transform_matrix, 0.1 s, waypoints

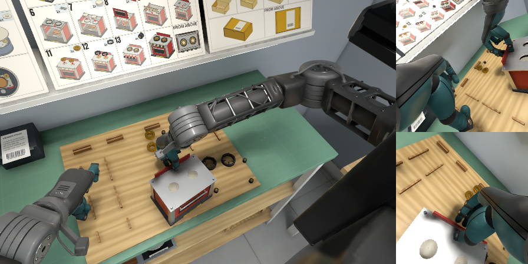R 447 26 140, -29 -4 -96, 96 6 -29, 16, tips 15 31 125, 24 62 126, 6 62 125, -10 41 65. L 436 247 212, 20 -17 -96, -74 62 -26, 32, tips 15 -14 108, 15 -79 109, 6 -43 74, -10 -40 66. Base. Camera 113 222 798, 48 -39 -79, -55 -83 9
right matrix: -0.068 0.955 -0.287 0.447 0.998 0.060 -0.036 0.026 -0.017 -0.289 -0.957 0.140; gripper: 0.016; thumb: 0.015 0.031 0.125; index: 0.024 0.062 0.126; middle: 0.006 0.062 0.125; ring: -0.010 0.041 0.065
left matrix: -0.642 -0.740 0.202 0.436 -0.767 0.619 -0.172 0.247 0.002 -0.265 -0.964 0.212; gripper: 0.032; thumb: 0.015 -0.014 0.108; index: 0.015 -0.079 0.109; middle: 0.006 -0.043 0.074; ring: -0.010 -0.040 0.066
base: 0.000 0.000 0.000

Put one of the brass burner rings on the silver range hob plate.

right matrix: -0.067 0.955 -0.290 0.447 0.997 0.056 -0.049 0.026 -0.031 -0.293 -0.956 0.141; thumb: 0.015 0.032 0.125; index: 0.023 0.062 0.126; middle: 0.006 0.063 0.125
left matrix: -0.642 -0.740 0.202 0.436 -0.767 0.619 -0.172 0.248 0.002 -0.265 -0.964 0.212; gripper: 0.033; thumb: 0.015 -0.014 0.109; index: 0.015 -0.080 0.109; middle: 0.006 -0.043 0.073
